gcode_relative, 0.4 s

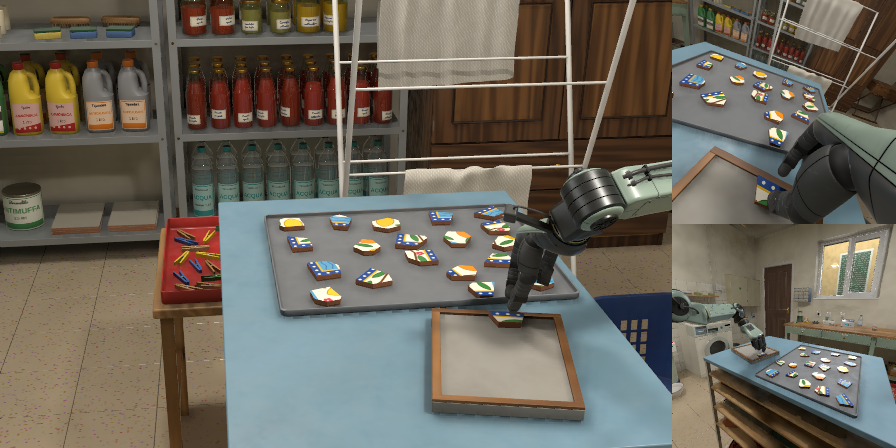R 662 61 68, 26 -5 -97, -17 -99 1, 11, tips 20 35 149, 21 77 150, 8 52 89, -14 48 80. Base. Camera 1057 1369 758, -8 -92 -39, -100 8 1

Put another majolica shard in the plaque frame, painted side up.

G91 G1 X-20.2 Y-39.1 Z3.8 A0.0 B1.4 C21.4 S24.2
M100 (thumb) -0.1 -5.1 0.0
M100 (index) -0.2 5.5 0.0
